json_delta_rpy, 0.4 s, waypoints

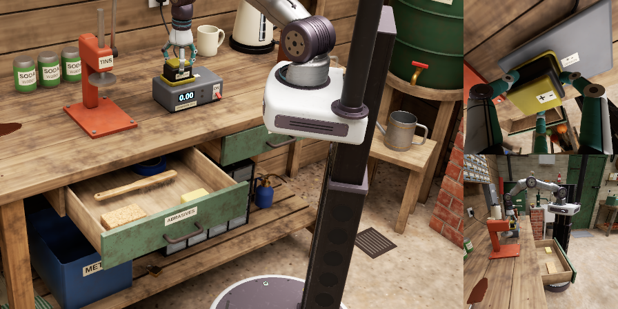R 441 -296 991, 0 0 -100, -98 21 0, 64, tips 0 -41 123, 31 18 123, -34 20 123. Camera 75 1545 1865, 8 -84 -54, -99 -15 8

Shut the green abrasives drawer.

{"arm": {"position": {"x": -1.1, "y": 4.8, "z": 47.2}, "rotation": {"roll": 0.0, "pitch": 0.1, "yaw": -0.1}, "grip": 0.62, "thumb": {"thumb_x": 0.0, "thumb_y": -3.0, "thumb_z": 0.1}, "index": {"index_x": 4.6, "index_y": 2.2, "index_z": 0.2}, "middle": {"middle_x": -2.2, "middle_y": 1.4, "middle_z": 0.1}}}
